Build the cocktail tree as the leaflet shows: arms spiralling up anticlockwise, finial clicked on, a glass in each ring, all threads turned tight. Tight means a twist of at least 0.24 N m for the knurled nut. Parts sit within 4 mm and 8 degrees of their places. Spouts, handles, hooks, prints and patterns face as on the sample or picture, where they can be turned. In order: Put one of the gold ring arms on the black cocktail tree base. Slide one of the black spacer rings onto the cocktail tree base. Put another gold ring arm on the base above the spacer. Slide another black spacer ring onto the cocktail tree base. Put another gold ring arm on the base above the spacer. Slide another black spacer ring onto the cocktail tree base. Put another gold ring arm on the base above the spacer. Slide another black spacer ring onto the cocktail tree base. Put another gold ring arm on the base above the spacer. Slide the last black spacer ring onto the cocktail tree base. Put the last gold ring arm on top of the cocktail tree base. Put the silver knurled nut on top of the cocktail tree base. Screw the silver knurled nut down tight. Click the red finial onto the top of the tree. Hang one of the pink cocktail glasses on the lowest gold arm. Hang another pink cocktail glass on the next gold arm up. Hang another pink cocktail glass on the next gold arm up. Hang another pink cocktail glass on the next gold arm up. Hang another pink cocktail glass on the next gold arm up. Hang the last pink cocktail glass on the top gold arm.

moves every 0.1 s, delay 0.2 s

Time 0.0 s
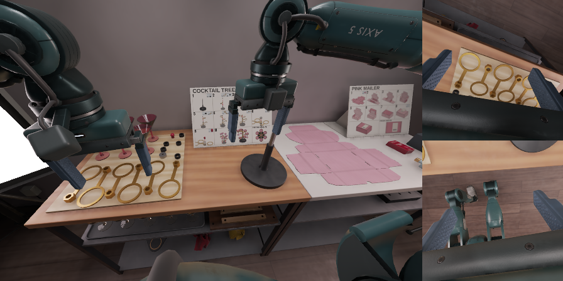C536 R526544325500600501597500526110e598503304 L453552298500600500403500474110e386508266 E485536

hold
R503500496
R507500489
R514500479
R520500469
R525499462
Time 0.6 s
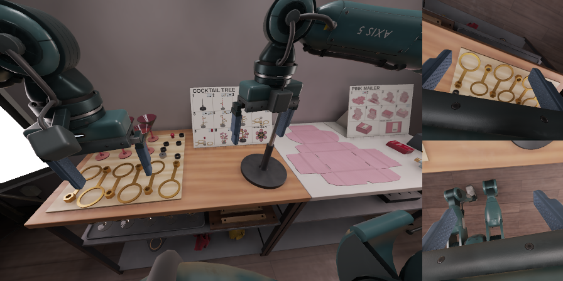C536 R530544320500600501597500526110e601504301 L453552298500600500403500474110e386508266 E485536

R527499459e527511476
R527500459e526513475
R525500461e523515477
R521500468e518514481
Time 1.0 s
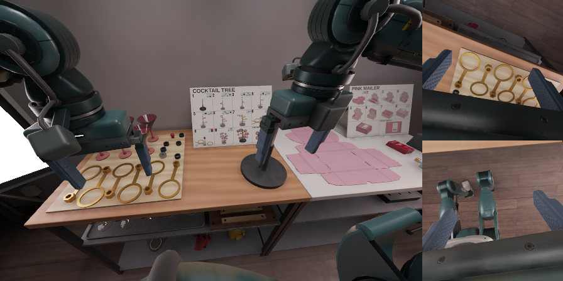C536 R541544303499600502597500526110e613509292 L453552298500600500403500474110e386508266 E485536

R515500478e512511487
R508500487e506505493
R503500495
hold
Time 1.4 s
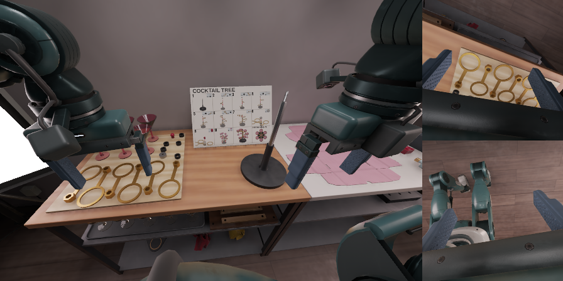C536 R548545292499600501597500525110e619514285 L453552298500600500403500474110e386508266 E485536

R500500500
hold
L500500500500499500500
L499501502500496498500
L497502506501491494500
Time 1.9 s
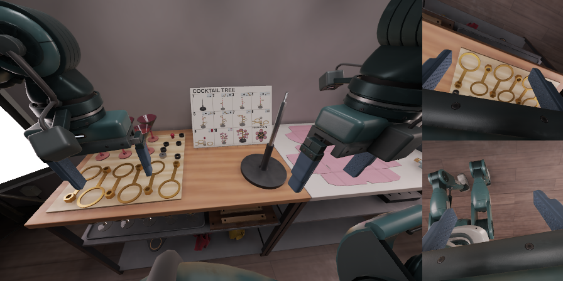C536 R548545292500600501597500525110e619514285 L453552298500600500404500474110e386508266 E485536

L495504510501485490500
L492505513501478487500
L488506517501472485500e480523482
L482507520500467482500e478527476
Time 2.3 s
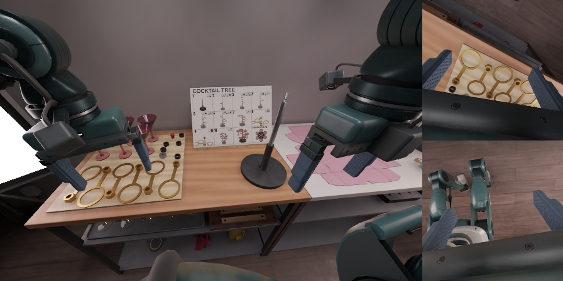C536 R548545292500600501597500526110e619514285 L450553302513599502413513452110e381513262 E485536

L476508522500462480500e477526468
L469508524499458479500e478526463
L461509523498456479500e481527460
L453512522497454478500e484527456
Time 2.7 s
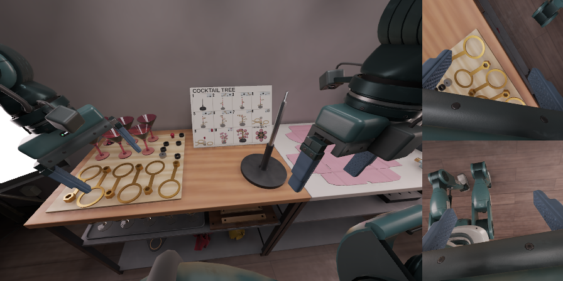C536 R548544292500600501597500526110e619514285 L442556310534593514451530418110e371524249 E485536

L445513518497452478500
L438513512497453479500
L435514506497455481500
L434514500498457482500
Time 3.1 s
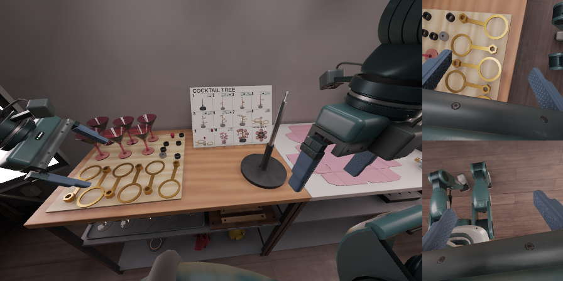C536 R548544292500600501597500526110e619514285 L416562319544579543537528411110e365534227 E485536

L435512493499460484500
L438509488500464486500
L445508486500469489500
L454506485501474491500
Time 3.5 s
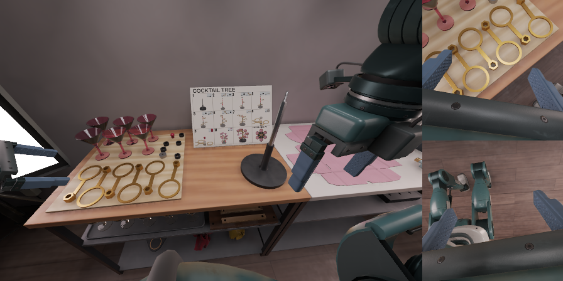C536 R548544292500600501597500526110e619514285 L388568317529570565586511451110e366537207 E485536

L464504486501480493500e508496476
L474502489501486496500e506495484
L485501494500492498500e504497491
L495501497e502499498
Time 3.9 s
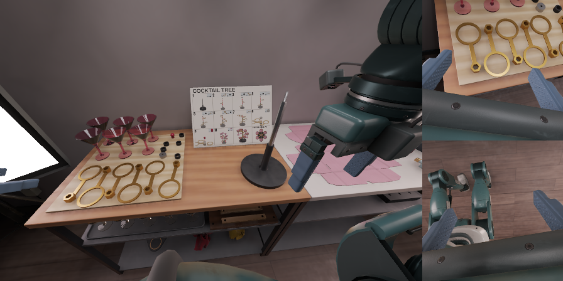C536 R548545292500600501597500526110e619514285 L371570311514567573598501481110e369536196 E485536

hold
hold
hold
hold
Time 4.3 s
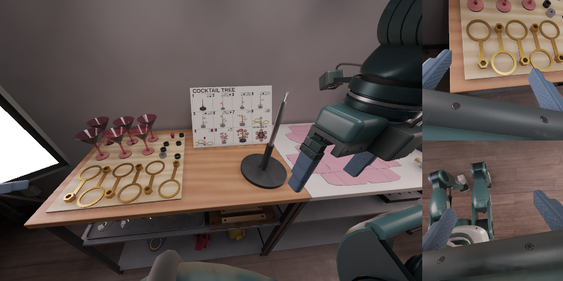C536 R548544292500600501597500525110e619514285 L369570310513567573599500483110e369535195 E485536

hold
B500499499
B501495495
B503490488
B504484481
B505479476
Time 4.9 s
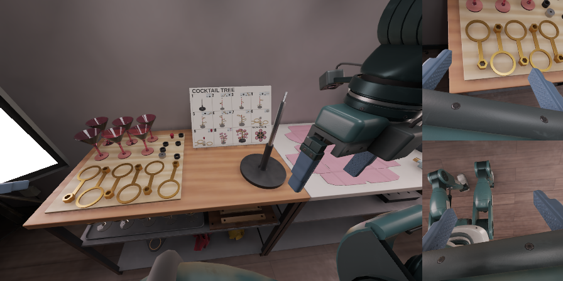C536 R548544292500600501597500526110e620514285 L370570310513567573598500483110e370535197 E485536

B506474471
B507470467
B508467463
B508466461
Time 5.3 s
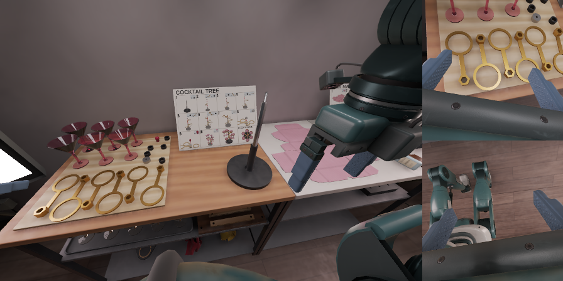C536 R548544292500600501597500526110e622514284 L370570310513567573598500483110e371535198 E485536

B508465460
B508465460
B508466461
B507468463
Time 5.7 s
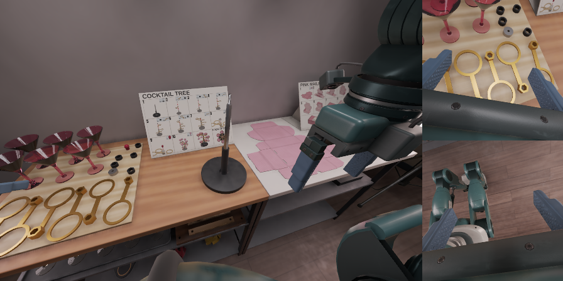C536 R548544292500600501597500526110e622514284 L370570310513567573598500483110e371535199 E485536

B507470466
B506474471
B505478475
L499500500 B504483480
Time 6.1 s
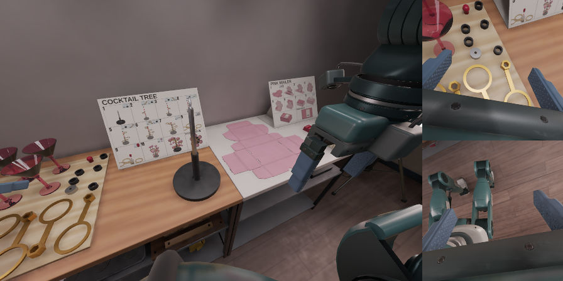C536 R548544292500600501597500526110e621514284 L370570310513567573598500483110e370535198 E485536

B503488487
B502494493
hold
hold
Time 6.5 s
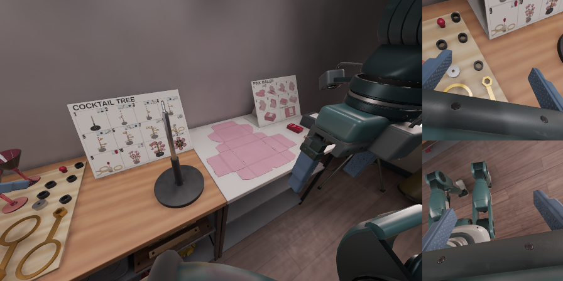C536 R548544292500600501597500526110e619514285 L369570310513567573599500483110e369535196 E485536

hold
hold
hold
E508500
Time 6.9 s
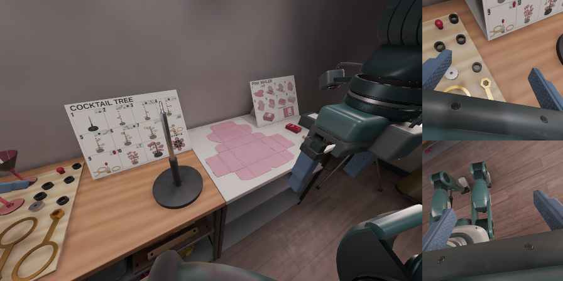C536 R548544292500600501597500526110e619514285 L369570310513567573598500483110e369535196 E485536

E532498
E565497
E597495
E614495
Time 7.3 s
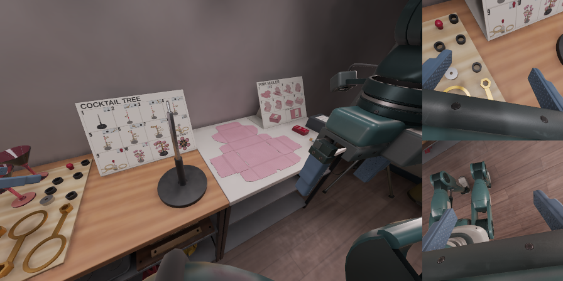C535 R555545286500600501599500514110e624514271 L379570325521567571596500472110e366535211 E492536

E614495
E594496
E560497
hold
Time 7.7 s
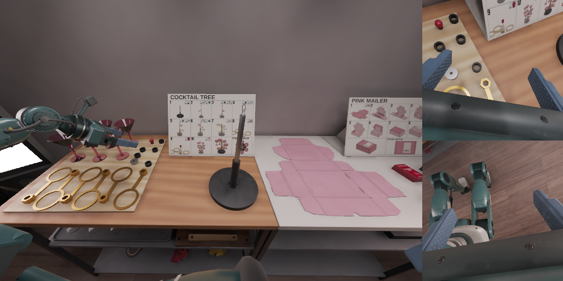C534 R574545254500600501594500467110e629515208 L436570369551567553572500431110e372536274 E519535

hold
hold
hold
hold
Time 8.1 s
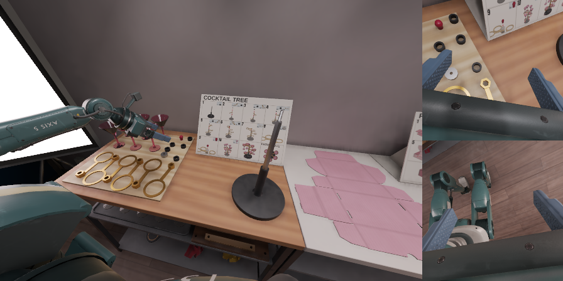C534 R576545246500600501591500457110e626515195 L451570375557567548564500424110e377536287 E525534

hold
L494505501500499500460
L486511502500499500460
L476518504500498500460
L467523505500497500460
L463527505500496500460
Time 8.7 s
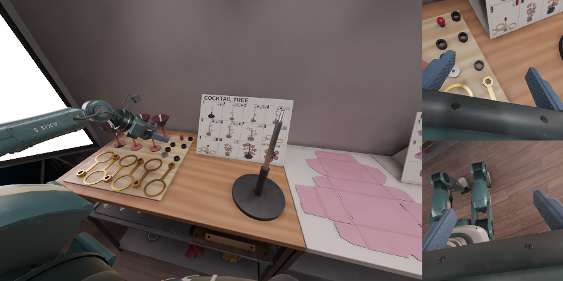C534 R576545246500600501591500457110e626515195 L446574375556567548565500424092e376536284 E525534

L460529506500496500460
L460529506500496500500
L460529506500496500500
L462528505500496500500
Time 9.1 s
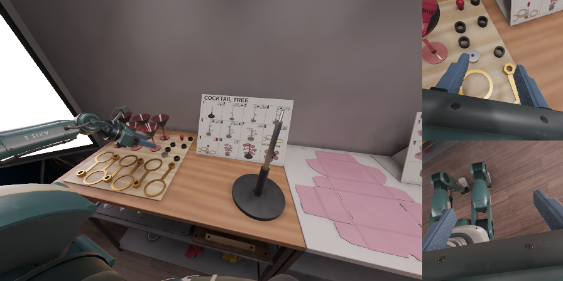C534 R576545246500600501591500457110e626515195 L428587378553567552570500429051e375535280 E525534

L466525505500497500500
L474520504500498501500
L483514503500498501500e500506501
L491506501
